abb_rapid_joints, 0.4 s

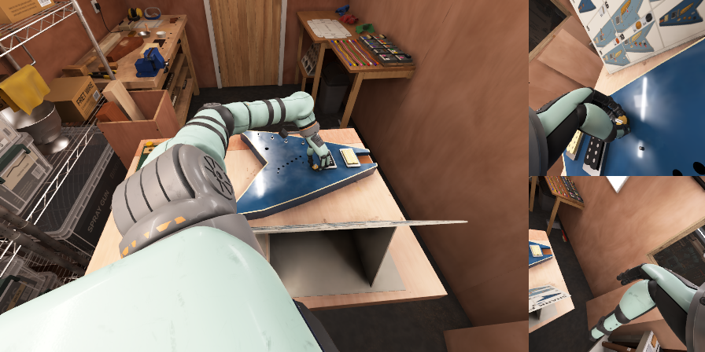R joints 147 41 -86 88 -103 109 -137, 341 39 573, 0 0 -100, 100 0 0, 81, tips 13 -10 103, 18 89 104, 3 90 105. L joints 29 66 -33 65 136 -85 -60, 439 443 54, 0 -1 -100, -31 95 -1, 13, tips 14 -27 104, 20 -53 105, 4 -52 105. Torso joints 435. Base. Head 60 49. Camera 31 72 605, 32 57 -75, 87 -50 0
T_ROB_R: MoveAbsJ [146.8,41.5,-85.8,88.3,-102.7,108.6,-137.4], vmax, fine, tool0;
T_ROB_R: g_MoveTo 80.6;
T_ROB_R: Set_thumb [12.6,-10.3,103.3];
T_ROB_R: Set_index [17.8,89.0,104.3];
T_ROB_R: Set_middle [3.4,89.6,105.3];
T_ROB_L: MoveAbsJ [28.6,65.7,-32.9,65.4,136.2,-84.7,-60.1], vmax, fine, tool0;
T_ROB_L: g_MoveTo 12.6;
T_ROB_L: Set_thumb [14.0,-27.1,104.4];
T_ROB_L: Set_index [20.2,-52.6,105.2];
T_ROB_L: Set_middle [4.1,-51.9,105.0];
Set_torso [435.3];
Set_base [0.0,0.0,0.0];
Set_head [60.3,48.7];

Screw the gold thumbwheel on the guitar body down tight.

T_ROB_R: MoveAbsJ [146.8,41.8,-85.7,88.6,-102.7,108.7,-137.3], vmax, fine, tool0;
T_ROB_L: MoveAbsJ [47.5,52.4,-40.6,38.6,145.4,-129.5,-83.3], vmax, fine, tool0;
T_ROB_L: g_MoveTo 0.0;
T_ROB_L: Set_thumb [13.0,-45.1,97.4];
T_ROB_L: Set_index [18.3,-42.3,101.6];
T_ROB_L: Set_middle [4.4,-44.4,101.6];
Set_head [60.1,48.6];
